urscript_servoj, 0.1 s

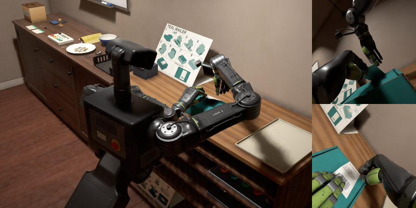R joints 103 29 -88 87 76 -72 44, 582 -72 122, 0 -1 -100, 96 29 -1, 4, tips 15 38 124, 21 56 125, 4 57 125, -12 57 121, -27 59 109. L joints 67 16 -91 117 139 95 -95, 507 -38 118, 94 -7 -34, -34 3 -94, 0, tips 15 -41 124, 21 -51 126, 5 -51 125, -12 -47 121, -27 -49 109. Torso joints 313. Base. Camera -675 -811 878, 64 59 -50, 67 -74 -1
servoj([1.8056, 0.4996, -1.5328, 1.5128, 1.3300, -1.2578, 0.7688]) # right
rq_move(245) # right
set_thumb([0.015, 0.038, 0.124]) # right
set_index([0.021, 0.056, 0.125]) # right
set_middle([0.004, 0.057, 0.125]) # right
set_ring([-0.012, 0.057, 0.121]) # right
set_little([-0.027, 0.059, 0.109]) # right
servoj([1.1610, 0.2744, -1.5917, 2.0412, 2.4192, 1.6538, -1.6632]) # left
rq_move(255) # left
set_thumb([0.015, -0.041, 0.124]) # left
set_index([0.021, -0.051, 0.126]) # left
set_middle([0.005, -0.051, 0.125]) # left
set_ring([-0.012, -0.047, 0.121]) # left
set_little([-0.027, -0.049, 0.109]) # left
set_torso([0.313])
set_base([0.000, 0.000, 0.0000])

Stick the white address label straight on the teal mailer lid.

servoj([1.7925, 0.4732, -1.5353, 1.5014, 1.3182, -1.2488, 0.7777]) # right
servoj([1.1419, 0.2749, -1.6072, 2.0403, 2.3948, 1.6602, -1.6549]) # left
set_thumb([0.018, -0.053, 0.119]) # left
set_index([0.020, -0.042, 0.122]) # left
set_middle([0.005, -0.047, 0.123]) # left
set_base([0.000, 0.000, 0.0001])
